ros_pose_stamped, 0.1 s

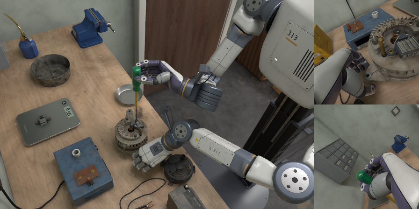R 552 -222 360, 93 -35 -4, -35 -93 6, 19, tips 16 33 123, 21 67 125, 4 67 124, -13 65 123, -28 64 109. L 578 -115 52, 0 -28 -96, -100 1 0, 44, tips 15 -17 124, 21 -76 125, 4 -76 125, -12 -76 122, -28 -79 109. Base. Camera 833 280 914, -38 -52 -77, -85 53 6
right_pose: {position: {x: 0.5520, y: -0.2217, z: 0.3596}, orientation: {x: 0.712, y: -0.108, z: 0.678, w: 0.146}}
right_gripper: {position: 0.0190}
right_thumb: {thumb_x: 0.0158, thumb_y: 0.0330, thumb_z: 0.1225}
right_index: {index_x: 0.0211, index_y: 0.0675, index_z: 0.1252}
right_middle: {middle_x: 0.0041, middle_y: 0.0666, middle_z: 0.1245}
right_ring: {ring_x: -0.0128, ring_y: 0.0655, ring_z: 0.1229}
right_little: {little_x: -0.0278, little_y: 0.0641, little_z: 0.1093}
left_pose: {position: {x: 0.5783, y: -0.1150, z: 0.0522}, orientation: {x: 0.695, y: -0.705, z: 0.099, w: 0.101}}
left_gripper: {position: 0.0443}
left_thumb: {thumb_x: 0.0152, thumb_y: -0.0170, thumb_z: 0.1243}
left_index: {index_x: 0.0207, index_y: -0.0765, index_z: 0.1251}
left_middle: {middle_x: 0.0042, middle_y: -0.0761, middle_z: 0.1250}
left_ring: {ring_x: -0.0124, ring_y: -0.0765, ring_z: 0.1220}
left_little: {little_x: -0.0277, little_y: -0.0788, little_z: 0.1092}
base: {forward: 0.0000, left: 0.0000, turn_left: 0.000}

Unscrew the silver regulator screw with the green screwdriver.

right_pose: {position: {x: 0.5525, y: -0.2231, z: 0.3587}, orientation: {x: 0.720, y: -0.030, z: 0.690, w: 0.071}}
right_gripper: {position: 0.0043}
right_thumb: {thumb_x: 0.0152, thumb_y: 0.0580, thumb_z: 0.1116}
right_index: {index_x: 0.0206, index_y: 0.0526, index_z: 0.1210}
right_middle: {middle_x: 0.0044, middle_y: 0.0579, middle_z: 0.1212}
right_ring: {ring_x: -0.0121, ring_y: 0.0603, ring_z: 0.1216}
left_pose: {position: {x: 0.5787, y: -0.1151, z: 0.0519}, orientation: {x: 0.695, y: -0.705, z: 0.099, w: 0.101}}
left_gripper: {position: 0.0438}
left_thumb: {thumb_x: 0.0151, thumb_y: -0.0169, thumb_z: 0.1243}
left_middle: {middle_x: 0.0041, middle_y: -0.0768, middle_z: 0.1255}
left_ring: {ring_x: -0.0124, ring_y: -0.0766, ring_z: 0.1220}
left_little: {little_x: -0.0276, little_y: -0.0792, little_z: 0.1091}
